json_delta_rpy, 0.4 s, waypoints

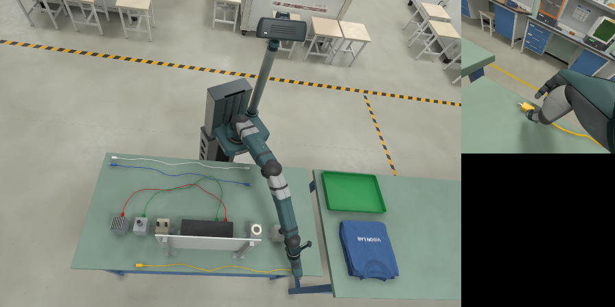R 848 -44 856, 16 29 -94, 87 -49 0, 18, tips 15 24 124, 15 70 125, 7 43 74. Base. Camera 704 -592 2248, -39 35 -85, 48 87 14

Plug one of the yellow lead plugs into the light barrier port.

{"arm": {"position": {"x": 2.5, "y": 4.6, "z": -22.3}, "rotation": {"roll": 0.1, "pitch": -0.2, "yaw": 0.2}, "grip": 0.19, "thumb": {"thumb_x": -0.1, "thumb_y": 0.1, "thumb_z": 0.0}, "index": {"index_x": -0.2, "index_y": 0.0, "index_z": -0.2}, "middle": {"middle_x": -0.1, "middle_y": 0.5, "middle_z": 0.5}}, "base": {"forward": 0.2, "left": 0.0, "turn_left": 0.0}}
